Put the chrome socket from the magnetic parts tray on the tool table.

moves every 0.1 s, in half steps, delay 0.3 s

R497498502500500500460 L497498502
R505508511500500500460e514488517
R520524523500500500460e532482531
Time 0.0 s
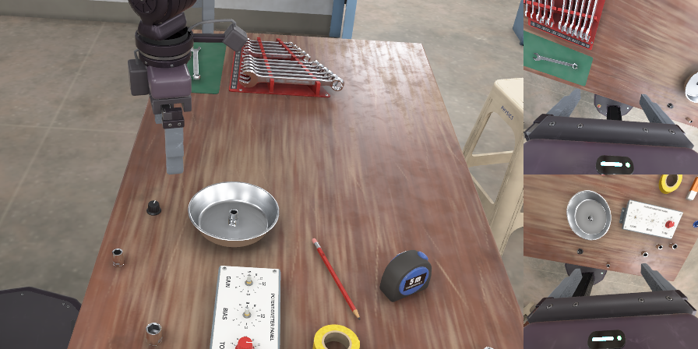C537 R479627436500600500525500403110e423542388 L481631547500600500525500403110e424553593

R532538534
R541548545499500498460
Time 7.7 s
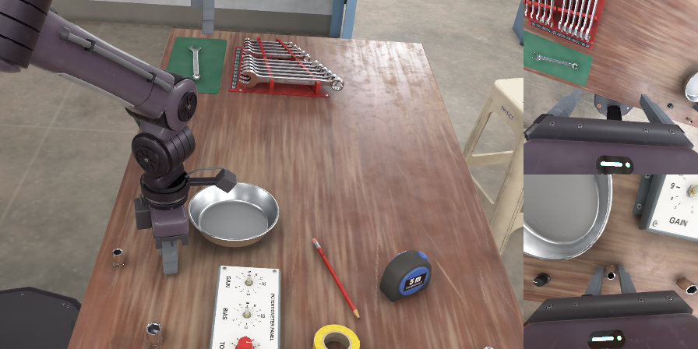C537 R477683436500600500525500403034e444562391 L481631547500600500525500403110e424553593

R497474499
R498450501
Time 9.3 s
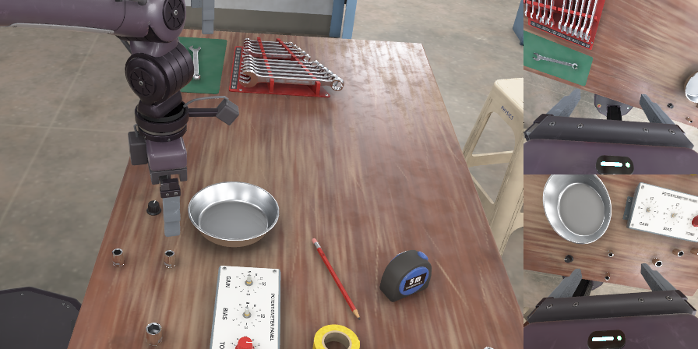C537 R477654436500600500525500403110e431555385 L481631547500600500525500403110e424553593

hold
hold
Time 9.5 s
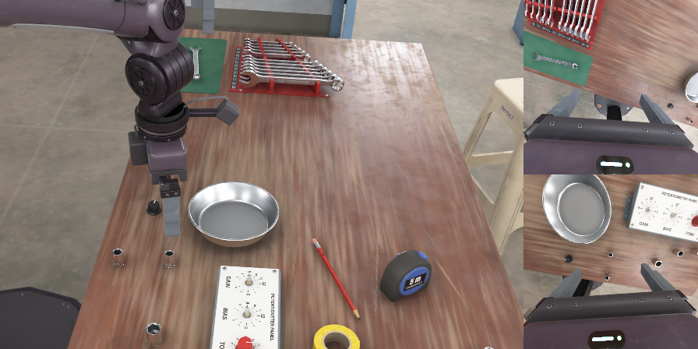C537 R477654436500600500525500403110e431555385 L481631547500600500525500403110e424553593

hold
hold
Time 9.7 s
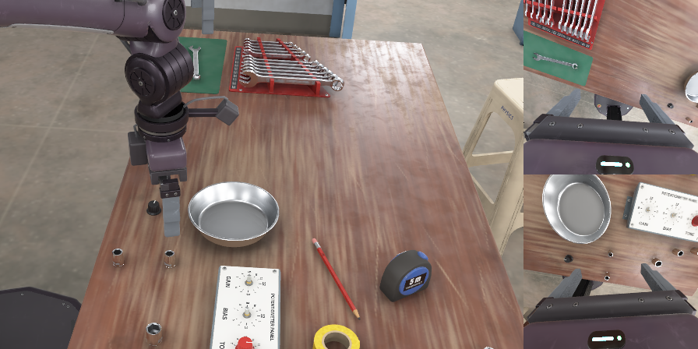C537 R477654435500600500525500403110e431555385 L481631547500600500525500403110e424553593

hold
hold
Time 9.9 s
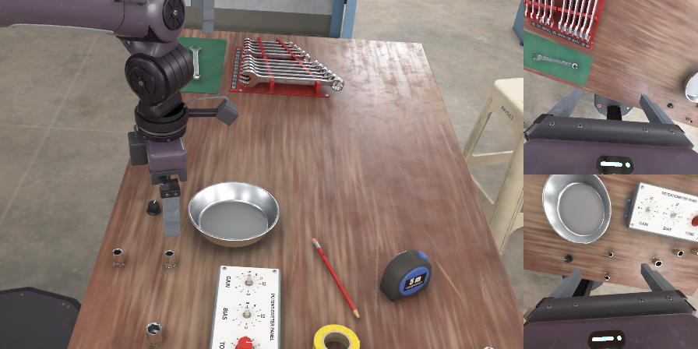C537 R477654435500600500525500403110e431555385 L481631547500600500525500403110e424553593

done
